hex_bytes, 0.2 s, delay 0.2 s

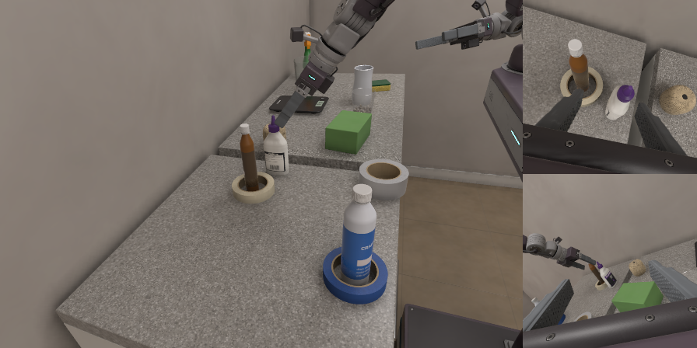R 487 217 1004, -98 7 -20, -17 34 92, 110. L 31 299 738, -56 81 17, 30 1 96, 76. Camera 490, -5 53 84, 100 9 0

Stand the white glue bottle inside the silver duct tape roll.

8008038058008008000007A283D8B07E97F88224E8
